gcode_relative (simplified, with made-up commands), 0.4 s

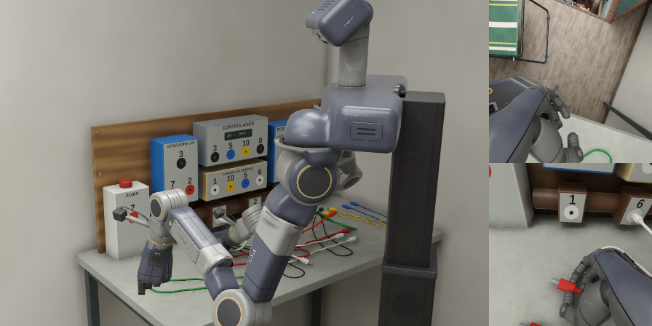R 481 -321 -4, 42 30 -86, 58 -82 0, 1, tips 18 34 106, 18 58 107, 7 43 68, -10 40 61, -21 39 55. L 497 69 131, 44 -67 -60, 9 -63 77, 13, tips 17 -27 106, 17 -67 108, 6 -43 74, -10 -40 66, -22 -39 59. Base. Camera -107 1265 769, 27 -93 -26, -96 -29 1

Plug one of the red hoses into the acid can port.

T1 G91 G1 X0.0 Y0.0 Z0.0 A0.0 B0.0 C0.0 S0.0
T1 M100 (thumb) -1.9 -9.9 8.3
T1 M100 (index) -2.1 8.0 8.5
T1 M100 (middle) 0.1 0.1 -4.7
T1 M100 (ring) 0.1 0.9 -3.1
T1 M100 (little) -0.4 1.5 -3.1
T2 G91 G1 X0.0 Y0.0 Z0.0 A0.0 B0.0 C0.0 S13.1
